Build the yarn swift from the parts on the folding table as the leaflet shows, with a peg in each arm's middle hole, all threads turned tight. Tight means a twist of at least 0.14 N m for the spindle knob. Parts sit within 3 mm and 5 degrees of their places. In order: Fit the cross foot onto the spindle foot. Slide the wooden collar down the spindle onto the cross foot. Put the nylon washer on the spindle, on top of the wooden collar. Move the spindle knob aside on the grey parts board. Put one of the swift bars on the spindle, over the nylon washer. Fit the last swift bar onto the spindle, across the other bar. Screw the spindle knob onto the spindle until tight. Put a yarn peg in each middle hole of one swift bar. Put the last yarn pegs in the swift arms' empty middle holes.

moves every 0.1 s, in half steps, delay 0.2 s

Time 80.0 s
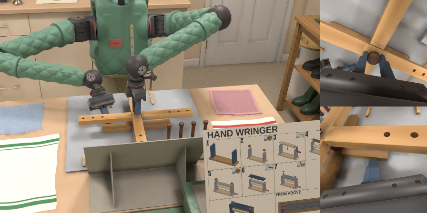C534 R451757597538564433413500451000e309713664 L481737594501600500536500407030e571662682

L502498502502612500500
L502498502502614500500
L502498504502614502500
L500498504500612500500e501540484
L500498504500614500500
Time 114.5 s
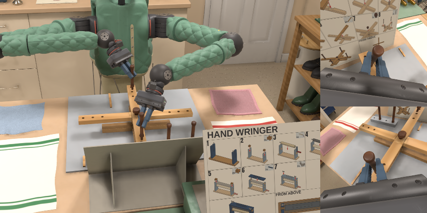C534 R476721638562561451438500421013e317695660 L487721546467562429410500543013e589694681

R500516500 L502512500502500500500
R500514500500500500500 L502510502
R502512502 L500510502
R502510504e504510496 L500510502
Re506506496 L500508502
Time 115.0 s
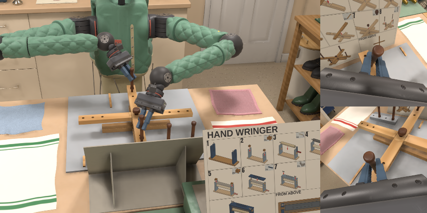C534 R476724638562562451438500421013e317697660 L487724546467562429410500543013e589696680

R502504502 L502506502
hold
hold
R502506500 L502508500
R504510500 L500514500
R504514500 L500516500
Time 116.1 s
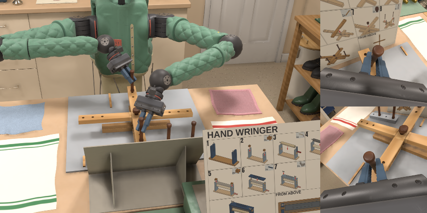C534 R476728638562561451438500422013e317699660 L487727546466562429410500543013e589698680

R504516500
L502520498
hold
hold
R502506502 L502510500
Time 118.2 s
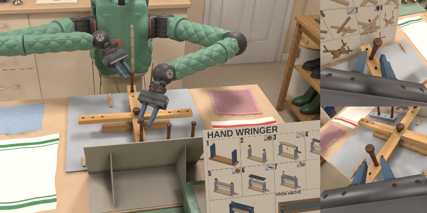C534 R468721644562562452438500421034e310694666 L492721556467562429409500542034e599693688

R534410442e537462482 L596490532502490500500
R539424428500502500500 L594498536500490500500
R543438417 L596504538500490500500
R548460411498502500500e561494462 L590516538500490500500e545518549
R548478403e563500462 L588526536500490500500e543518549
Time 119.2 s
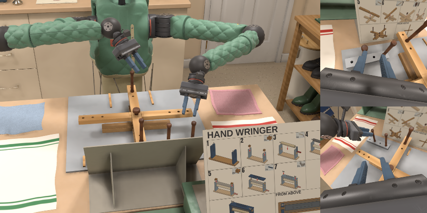C534 R489696604561562451437500422034e335684653 L539727573480562424403500525034e625699717

R537560416 L502504504
R535568420498502498500e556546467
R535574428e558544470
R534582434500502500500e556552472
R532584438500502500500e554556473
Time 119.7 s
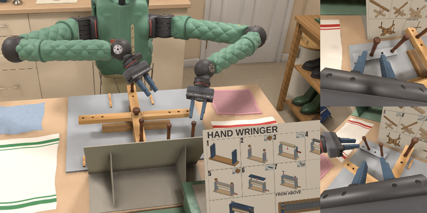C534 R500711580561562450436500423034e348693645 L543731574482562424403500523034e627700719

R523570451e545548479
R514548467498502498500e531538486
R505526486
hold
hold
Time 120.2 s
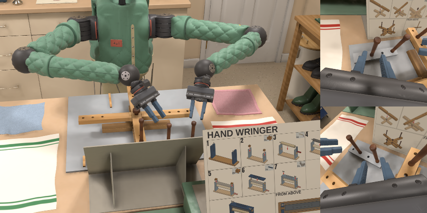C534 R508730567560562449436500424034e356702641 L543731574482562424403500523034e627700719

R498496502
hold
hold
R496498502 L496498502
R494498502 L494498500
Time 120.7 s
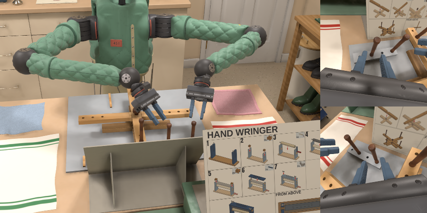C534 R508730566560562449435500424034e357702641 L543730574482562424403500523034e627700719

hold
L496496502
hold
hold
R511512491 L493510484
R525526478 L488526465
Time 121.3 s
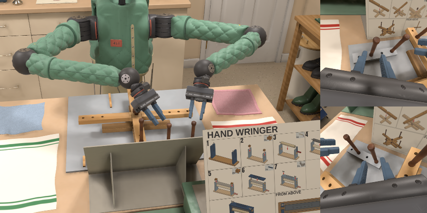C534 R507730566560562449435500424034e356702641 L542731574482562424403500523034e626701719

R534536472 L487536457
R534534472 L487534457
R528528476 L488528463
R523522483 L488520471e474514462
R511510491 L493510486e483506477
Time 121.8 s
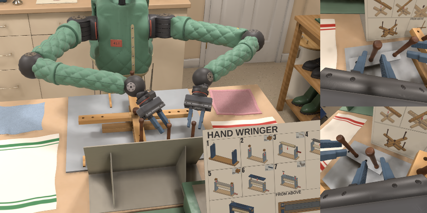C534 R515738560560562449436500424034e366707638 L540739564482562424403500523034e621704710

hold
R498496502
R498496504500500500466 L498496502500500500466
hold
hold
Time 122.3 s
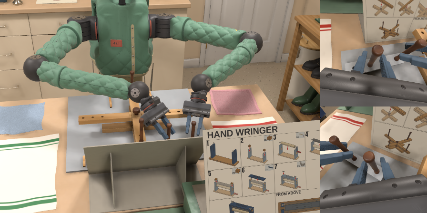C534 R517741558560562449435500424034e368709638 L539741561482562424403500523034e620704708

hold
hold
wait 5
L498496504
hold
hold
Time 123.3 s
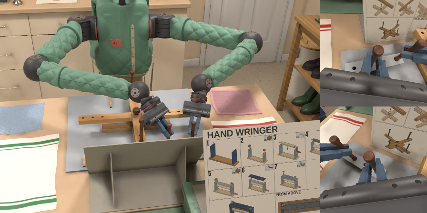C534 R517741558560562449435500424013e368709638 L539741561482562424403500523013e620704708

hold
R498486502 L498486502
R498474502 L498472502
R498458502 L498456502
R492448505e508482501 L495444508
R463442516500504500500e480476507 L488432525
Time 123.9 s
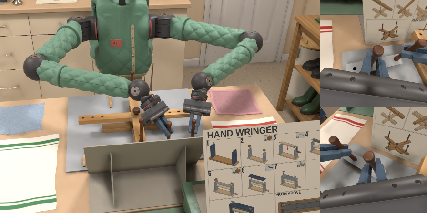C534 R517737558560562449435500424013e368707638 L539737561482562424403500523013e620703709

R430440526500508500500e451476513 L481428547
R408442530500510500500e431478520 L474426562500502500500
R402446534500512500500 L471432572
R400454536500512500500 L471454582500502500500e516484529
R402462536502510500500 L468480588
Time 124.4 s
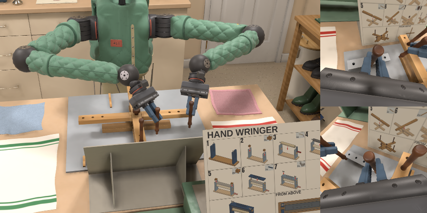C534 R500722564556561445430500429013e352698643 L535719574482562424403500524013e623695715

R398472534502510502500 L468502590502504500500
R394482535500510500500e417498537 L468514588
R391492537500510500500 L473518572
R391498537500510500500 L479514551
R391506537502510500500 L488510525
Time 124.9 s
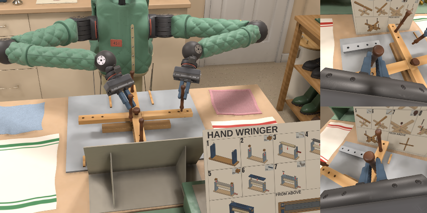C534 R473716573551561440424500436013e328695654 L527719596480562424403500526013e629695725

R389510537502510500500e421514551 L495504510500502500500
R393512537500510500500e422510555 L498498502
R398512536500510502500
R416512531502510502500
R440510522502508500500
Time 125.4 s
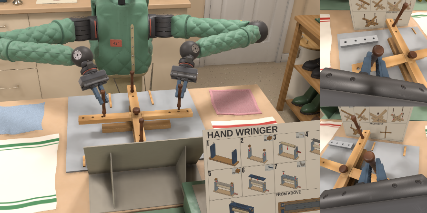C534 R445719582545562435418500443013e305699669 L526721599479562425404500526013e630697726

R469504512
hold
hold
hold
hold
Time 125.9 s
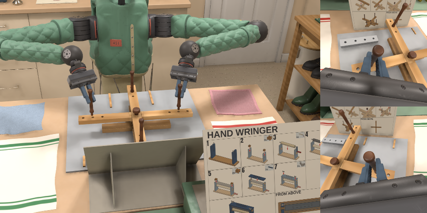C534 R436721585542562434416500446013e299701674 L526721599479562425404500526013e630697726

hold
hold
R502496504
hold
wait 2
R500504502 L502504502e496498494
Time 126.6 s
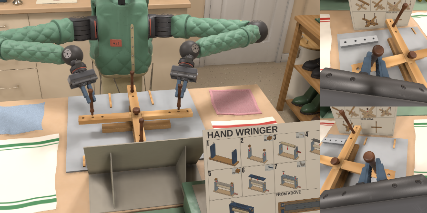C534 R437721585542562434416500446013e299701674 L526721599479562425404500526013e630697726

R500510500 L502510502
R502514500 L500512502
R502512500 L500512500
R500510502 L500512500
R500508502 L500510502
R500506502
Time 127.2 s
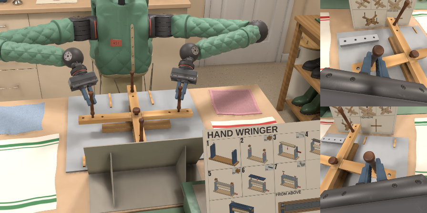C534 R437724585542562434416500446013e299702674 L526724598479562425404500526013e630697726

hold
R500502502
hold
R500502502 L500502502
R500506502 L500506502
R500510500 L500510500
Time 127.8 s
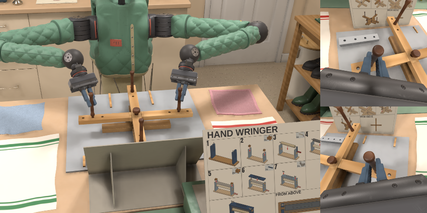C534 R437725585543562434416500446013e299703674 L526725599479562424404500526013e630698726

R500514500 L500514500
R502516500 L500514500
R502516500 L500514500
R502514500 L498514500
R500510500
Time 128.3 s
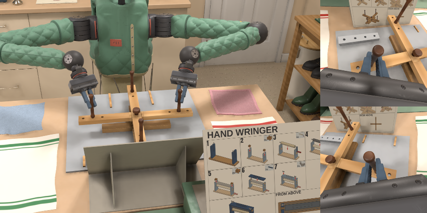C534 R437727585542562434416500446013e299704673 L526727598479562425404500526013e630699726

hold
hold
R500504502e504496496 L500504502
R500498504500500500521 L500498504502500500521
L500496504
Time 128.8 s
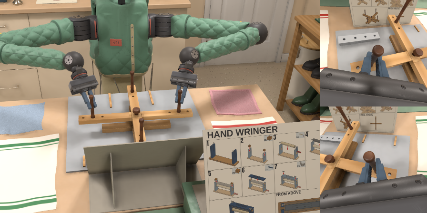C534 R437728585543562434416500446013e299704673 L526728599479562424403500526013e630699726

hold
hold
hold
hold
R500496504 L500496504
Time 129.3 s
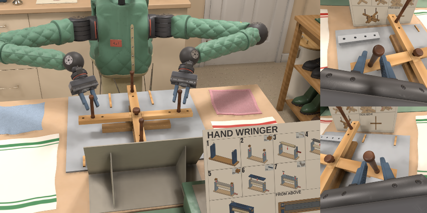C534 R437728585543562434416500446034e299703674 L526728599479562425403500526034e630699726

R493492512 L503492514
R485482523 L506482526
R473470540 L513470547e512494527
R465460554500500500526 L518460561500500500526e517486541
R458448555 L524450568
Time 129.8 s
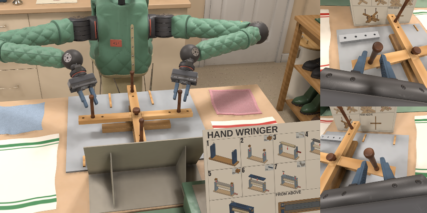C534 R434725590543562434416500446034e295703677 L528725604479562425403500526034e632698730

R453440551 L530442564
R449438549 L534438560
R449440547e469484544 L534440560
R459450540 L527448550
R472462528 L518464535
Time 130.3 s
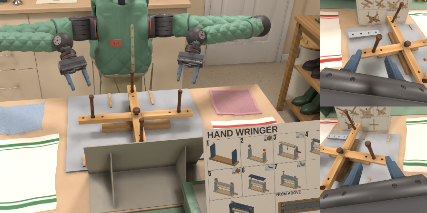C534 R420709604542561434416500446060e285700690 L536709622479562425403500526060e639696747

R485480515 L511480519
hold
hold
hold
hold
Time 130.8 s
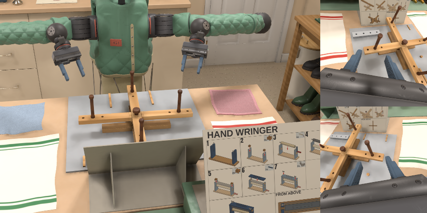C534 R418705607543562434416500446060e282699694 L538705625479563425404500526060e640696751

hold
hold
hold
hold
hold
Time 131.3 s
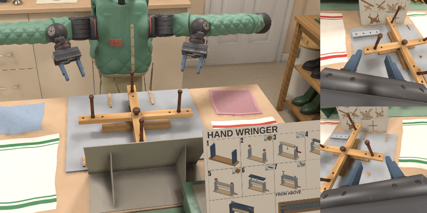C534 R418705607543562434416500446060e282699694 L538705625479563425404500526060e640696751

hold
hold
hold
hold
hold
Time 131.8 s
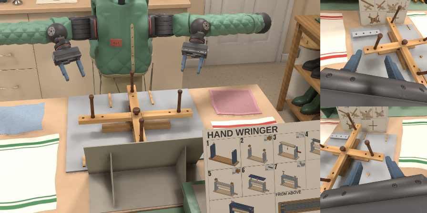C534 R418705607543562434416500446060e282699694 L538705625479563425404500526060e640696751

done
